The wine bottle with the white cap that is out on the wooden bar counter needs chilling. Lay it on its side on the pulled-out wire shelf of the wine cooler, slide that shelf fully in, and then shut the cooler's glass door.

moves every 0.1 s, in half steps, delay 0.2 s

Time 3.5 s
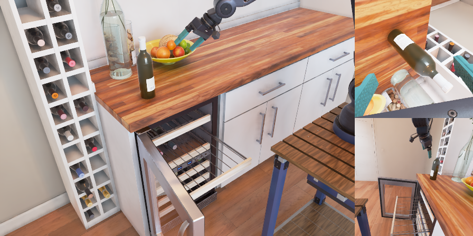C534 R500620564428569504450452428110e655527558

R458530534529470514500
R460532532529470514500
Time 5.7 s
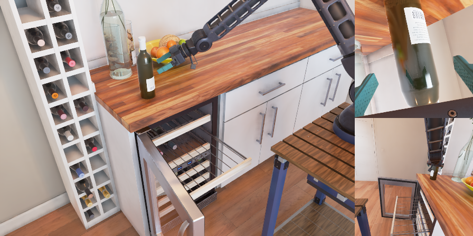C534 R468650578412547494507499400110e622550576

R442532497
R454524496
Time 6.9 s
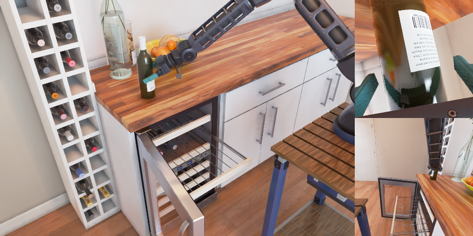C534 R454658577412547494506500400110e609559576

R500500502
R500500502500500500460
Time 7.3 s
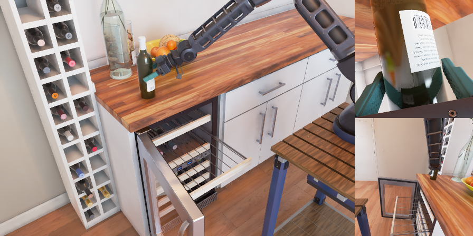C534 R454658578412547494506500400072e609559576

R500500498500500500490
R500498498500498500490
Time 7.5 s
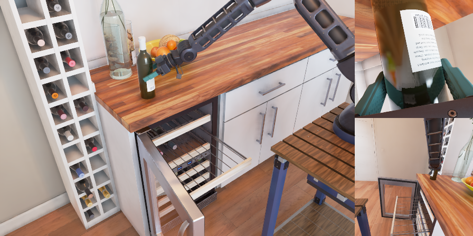C534 R454658578412547494506500400073e609559576

R504492494502498500500
R509486490504496500500
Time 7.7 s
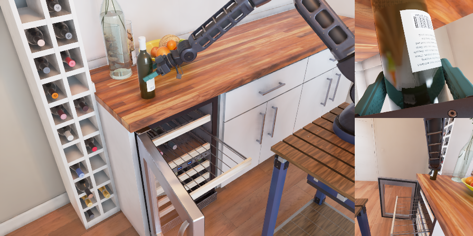C534 R454658578412547494506500400073e609559576

R519474483508494498500
R527462477510490497500
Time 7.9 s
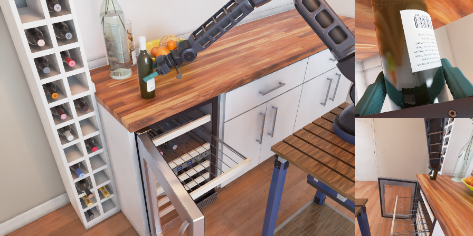C534 R454658577412548494507501400073e609559576

R542458464516484497500
R556466459520480495500
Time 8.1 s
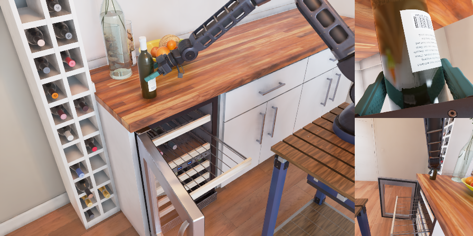C534 R457655575413549493510504401073e612557576

R569476448526476493500
R575490444528474492500
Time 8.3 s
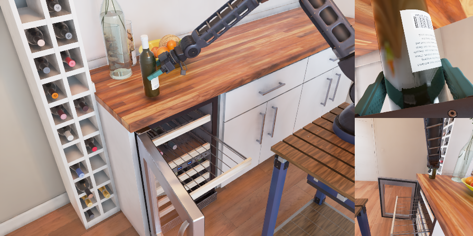C534 R462653571415552491517510402073e617554576

R577498438530470492500
R577502438530470492500
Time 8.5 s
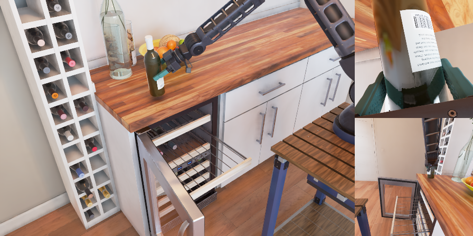C534 R469652566417555489525519405073e621550576

R577502438530470492500
R577504438530470492500
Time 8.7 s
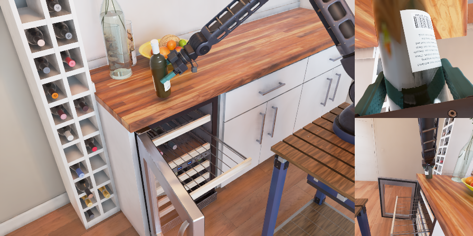C534 R476653560420559487535528411073e626547576

R579504440531470490500e545486516
R579504438531470490500e545490520
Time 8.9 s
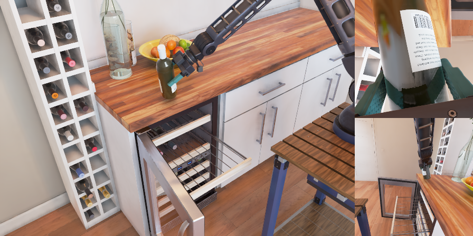C534 R481654556423562486542533416073e628546575

R579502440531470490500e543492518
R579502438530470492500e540488510
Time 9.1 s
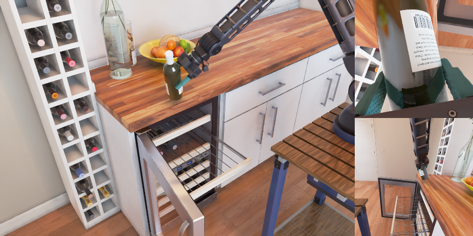C534 R489655550427567486551540424073e632544576

R581502440530470492500e538486502
R579504440528470492500
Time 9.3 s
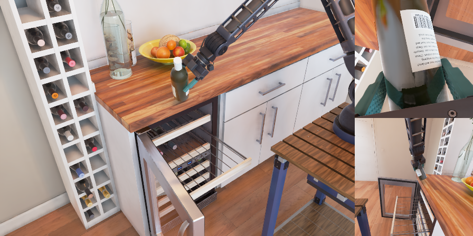C534 R498656543432572486562547437073e638542578

R577508444529470490500
R573514448531470490500
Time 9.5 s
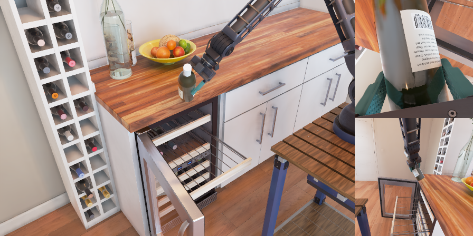C534 R506656538435575487569551448073e642541577

R564528459531470490500
R554542471531470490500
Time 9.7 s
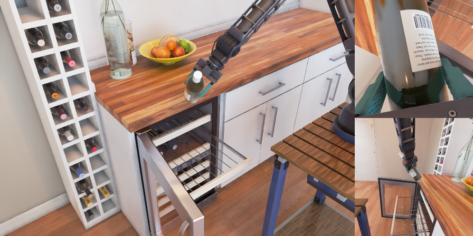C534 R513658533439579488575552460073e644539576

R543564486531472490500
R536576494531472490500e457510488
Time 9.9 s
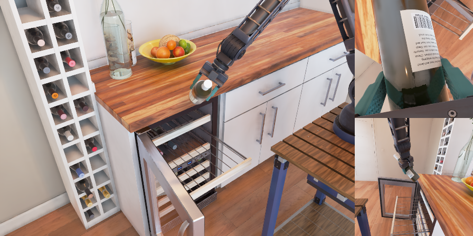C534 R517661530442581490579553471073e644538575

R530582500531470490500e448518495
R530582506531470490500e446526503
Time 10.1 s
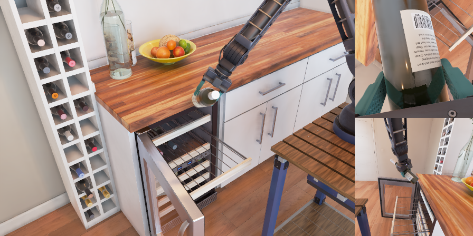C534 R521670529446584494584553487073e639539572

R530580504531472490500
R530582506531472490500
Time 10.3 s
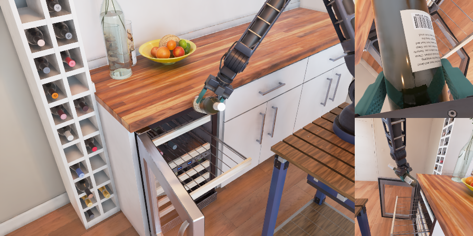C534 R523676529449586497586551498073e637540573

R530582504531472490500
R528582503531472490500
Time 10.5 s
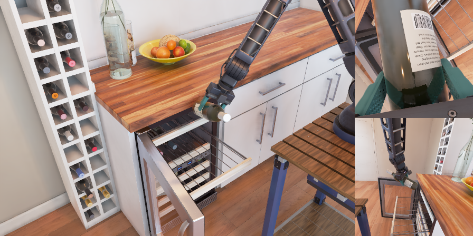C534 R526687530453588503587546515073e628544573

R528580503531472490500
R528580503531472490500
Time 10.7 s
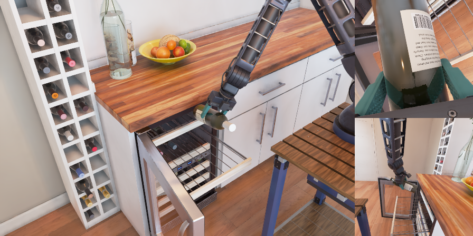C534 R529696531455589508587541528073e622548573

R526572503528474492500
R522560503525478491500e446544503
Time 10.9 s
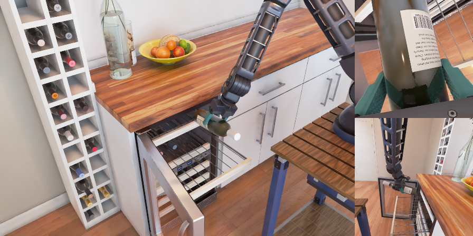C534 R531704531458590513585535540073e615553573

R518542503518484493500e460534502
R512526501512490497500e474522499
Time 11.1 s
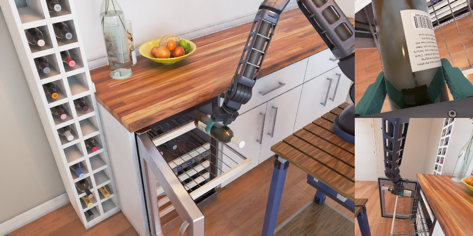C534 R533711532459590517582528550073e610557574

R506508498e486508495
R504498500502498500500e496500496
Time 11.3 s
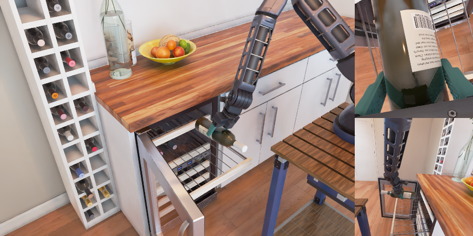C534 R534715532460589520581524554073e607560574

Re502496496
hold
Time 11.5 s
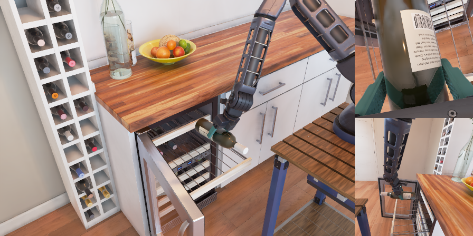C534 R534715532460589520580524555073e606560574

R502492498
hold
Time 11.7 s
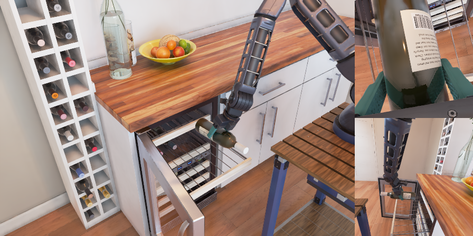C534 R535715532460589520580524555073e606560574

hold
R502492498
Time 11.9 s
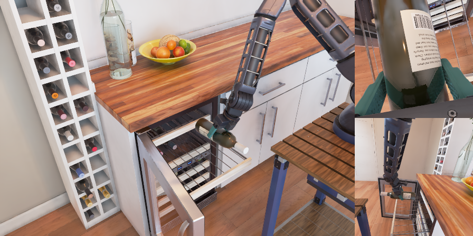C534 R535715532460589520580524555073e606560574

hold
hold
